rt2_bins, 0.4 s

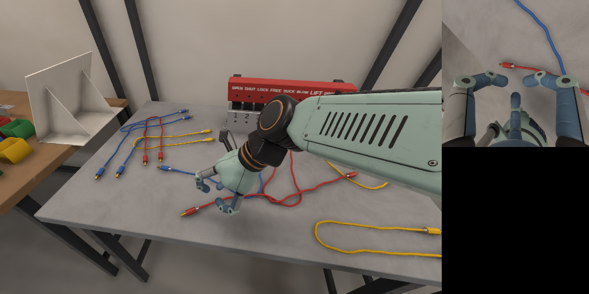R 344 277 940, 0 50 -86, 9 -86 -50, 28, tips 0 -22 133, 19 11 132, -19 11 132. Base. Camera 92 222 1318, 75 11 -66, 14 -99 0

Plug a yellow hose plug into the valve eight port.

0 155 50 133 84 105 100 205 128 128 128 128 128 128 128 128 128 128 128 128
